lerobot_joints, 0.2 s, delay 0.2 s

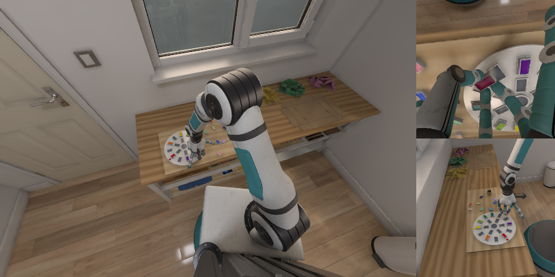R joints -39 40 114 0 26 -14, 427 296 67, 0 0 -100, 60 80 0, 19, tips 0 -18 147, 107 -34 134, 10 14 147, -10 14 147, -105 -34 135. Torso joints 693. Camera 11 195 886, 54 5 -84, 9 -100 0
{"j1.pos": -38.9, "j2.pos": 40.0, "j3.pos": 113.9, "j4.pos": -0.5, "j5.pos": 26.0, "j6.pos": -13.8, "grip.pos": 12, "thumb_x.pos": 0.0, "thumb_y.pos": -18.0, "thumb_z.pos": 146.7, "index_x.pos": 106.7, "index_y.pos": -34.4, "index_z.pos": 134.3, "middle_x.pos": 9.8, "middle_y.pos": 13.5, "middle_z.pos": 147.1, "ring_x.pos": -10.4, "ring_y.pos": 14.0, "ring_z.pos": 147.2, "little_x.pos": -105.4, "little_y.pos": -34.4, "little_z.pos": 134.9, "t1.pos": 693.4}

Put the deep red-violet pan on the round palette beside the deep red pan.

{"j1.pos": -47.4, "j2.pos": 43.0, "j3.pos": 107.6, "j4.pos": 0.0, "j5.pos": 29.2, "j6.pos": -23.7, "grip.pos": 2, "thumb_x.pos": 0.0, "thumb_y.pos": -14.5, "thumb_z.pos": 145.2, "index_x.pos": 105.7, "index_y.pos": -33.8, "index_z.pos": 135.2, "middle_x.pos": 8.9, "middle_y.pos": 10.8, "middle_z.pos": 146.0, "ring_x.pos": -9.5, "ring_y.pos": 12.4, "ring_z.pos": 146.0, "little_x.pos": -105.2, "little_y.pos": -34.5, "little_z.pos": 135.0, "t1.pos": 693.4}
